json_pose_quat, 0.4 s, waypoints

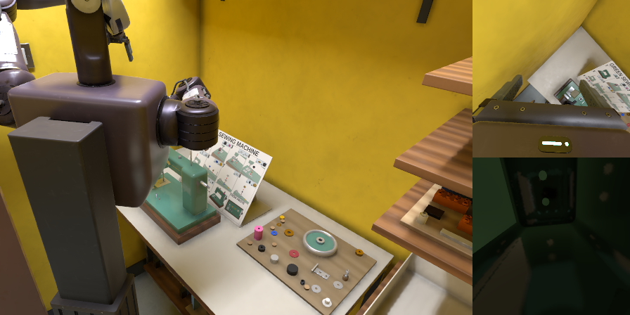R 434 79 76, 1 -4 -100, -65 -76 2, 11. L 601 216 554, 38 -1 -92, -1 -100 1, 110. Base. Camera -601 -372 822, 87 7 -48, 11 -99 6
{"right": {"position": [0.434, 0.079, 0.076], "rotation": [0.016, 0.937, -0.348, 0.011], "gripper": 0.011}, "left": {"position": [0.601, 0.216, 0.554], "rotation": [0.005, 0.981, -0.002, 0.195], "gripper": 0.110}, "base": [0.000, 0.000, 0.000]}

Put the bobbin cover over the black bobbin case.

{"right": {"position": [0.434, 0.078, 0.074], "rotation": [0.002, 0.937, -0.348, 0.000], "gripper": 0.000}, "left": {"position": [0.601, 0.216, 0.553]}}
